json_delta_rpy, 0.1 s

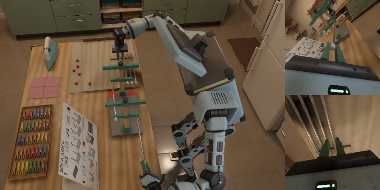R 487 -493 80, 0 1 -100, 100 1 0, 21. L 426 400 161, 18 -98 -12, -58 -1 -82, 17. Base. Camera 532 995 1384, -9 -65 -76, -99 12 2

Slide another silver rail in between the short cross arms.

{"right": {"position": {"x": 0.0, "y": -0.5, "z": -14.0}}, "left": {"position": {"x": -0.1, "y": -20.6, "z": -0.2}, "grip": 0.00}}
